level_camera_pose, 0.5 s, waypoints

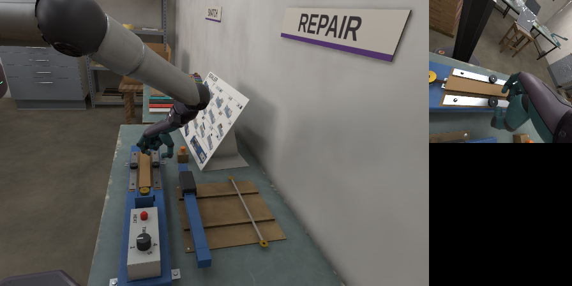R -147 417 691, -1 100 -1, -98 0 19, 19, tips 17 23 107, 17 71 108, 6 44 74, -10 40 66, -21 39 60. Base. Camera 511, 4 45 89, 100 -8 0
R463604423499600499402500519019t500500500i500500500m500500500r500500500l500500500 B500500500

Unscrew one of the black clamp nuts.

R463612423500600500407500537019
